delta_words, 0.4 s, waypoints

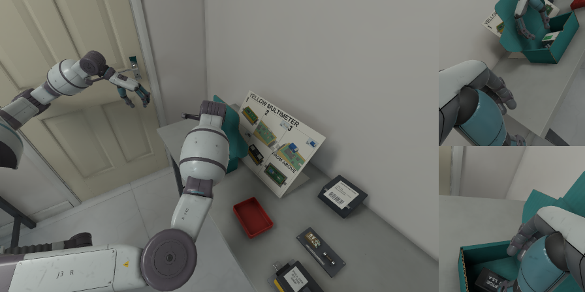R -58 595 701, -15 99 3, 13 -2 99, 46, tips 22 24 153, 30 91 155, 5 91 154. L -409 538 892, 15 99 9, -99 14 3, 47, tips 22 -24 153, 30 -91 155, 6 -91 154. Base. Camera 1516, 1 68 73, 100 -1 0

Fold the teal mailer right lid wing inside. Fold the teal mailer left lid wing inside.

R right 28 up 34 near 41 tipaway 4 ccw 12 tipright 5 open 1t500499500i500500500m500501500 L right 51 up 8 near 6 tipaway 3 cw 15 tipright 5 open 1t500500500i500500500 B500500500
